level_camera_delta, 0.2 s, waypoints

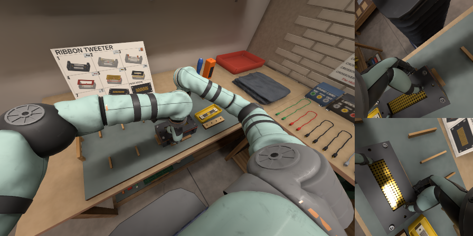R 58 444 374, 43 80 -41, -58 59 55, 25, tips 13 20 105, 18 58 105, 3 58 105. L -6 444 270, -39 81 45, -52 -59 62, 25, tips 13 -21 105, 18 -58 105, 3 -58 105. Base. Camera 515, 5 77 64, 100 -7 0

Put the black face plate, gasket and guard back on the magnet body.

R499504500500500500497t500501500i500496499m500501500 L500505500500500500485t500497499i499504499m500500500 B500500500
